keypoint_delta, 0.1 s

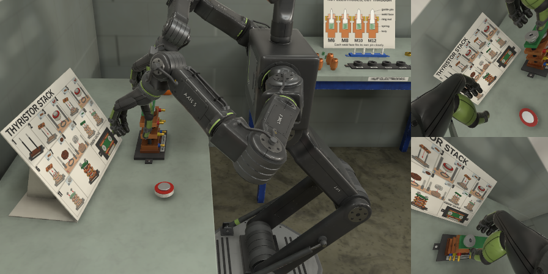R -172 527 1159, 3 100 4, -92 1 40, 44, tips 15 17 124, 21 76 126, 4 77 126, -12 77 122, -28 79 109. L -173 533 920, -2 100 -7, 92 -1 -39, 44, tips 15 -18 124, 21 -76 125, 4 -76 125, -12 -77 122, -28 -79 109. Base. Camera 755, 1 51 86, 100 -2 0

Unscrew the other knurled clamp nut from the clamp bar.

R500517500495500501503500497t500500500i500500500r500500500l500500500 L500500499496500503504500499t500500500i500500500m500500500r500501500l500500500 B500500500
